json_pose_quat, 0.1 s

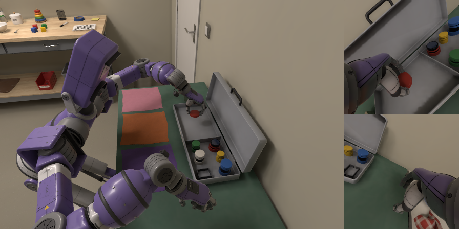R 578 -292 953, 0 0 -100, 100 1 0, 57, tips 15 11 124, 24 83 125, 7 83 125, -10 40 66. L 580 242 902, -1 0 -100, -100 -5 1, 46, tips 15 -15 124, 24 -76 125, 5 -76 125, -10 -43 56. Base. Camera 535 -638 1613, -7 77 -64, 100 9 0
{"right": {"position": [0.578, -0.292, 0.953], "rotation": [0.002, 0.705, 0.709, 0.001], "gripper": 0.057, "thumb": [0.015, 0.011, 0.124], "index": [0.024, 0.083, 0.125], "middle": [0.007, 0.083, 0.125], "ring": [-0.010, 0.040, 0.066]}, "left": {"position": [0.580, 0.242, 0.902], "rotation": [0.003, 0.723, -0.691, -0.002], "gripper": 0.046, "thumb": [0.015, -0.015, 0.124], "index": [0.024, -0.076, 0.125], "middle": [0.005, -0.076, 0.125], "ring": [-0.010, -0.043, 0.056]}, "base": [0.000, 0.000, 0.000]}

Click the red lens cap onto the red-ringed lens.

{"right": {"rotation": [0.001, 0.705, 0.709, 0.001], "gripper": 0.058, "ring": [-0.010, 0.040, 0.065]}, "left": {"position": [0.608, 0.197, 0.902], "rotation": [0.003, 0.711, -0.703, -0.002], "gripper": 0.031, "thumb": [0.017, -0.050, 0.114], "index": [0.022, -0.058, 0.121], "middle": [0.005, -0.059, 0.120]}}
